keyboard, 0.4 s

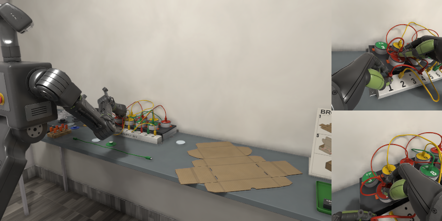R -307 437 1532, -27 70 66, 93 0 38, 0, tips 15 37 124, 16 58 125, 7 45 63, -10 43 56, -22 42 51. L -394 477 1515, 67 65 -36, -50 4 -86, 0, tips 16 -36 124, 16 -57 126, 7 -45 63, -10 -43 56, -22 -42 51. Base. Camera 1339, 0 26 97, 100 0 0

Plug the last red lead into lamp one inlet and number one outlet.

R> f11 s1 i3 q4 l4 thumb 2 11 -8 index 3 -10 -8 middle 0 0 1 L> a4 f12 s2 i6 e3 l4 x1 thumb 2 -10 -6 index 2 11 -7
